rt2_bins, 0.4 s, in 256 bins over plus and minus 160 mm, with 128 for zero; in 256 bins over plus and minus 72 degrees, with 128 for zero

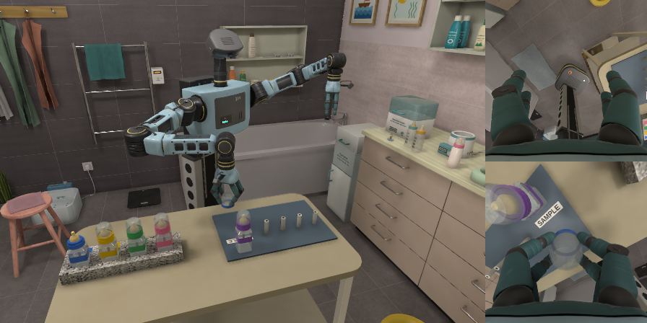R 411 -314 160, 1 0 -100, -93 -36 -1, 28, tips 19 -22 130, 19 23 130, -19 22 130, -19 -23 131. L 428 364 369, 0 0 -100, 52 -86 0, 112, tips 19 66 131, 19 -66 131, -19 -66 131, -19 66 131. Base. Camera 1104 -968 757, -62 66 -42, 73 69 0

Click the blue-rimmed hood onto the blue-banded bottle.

0 90 48 147 128 128 128 225 128 128 128 128 128 128 128 128 128 128 128 128 128 128 128 128 128 128 0 128 128 128 128 128 128 128 128 128 128 128 128 128 128 128
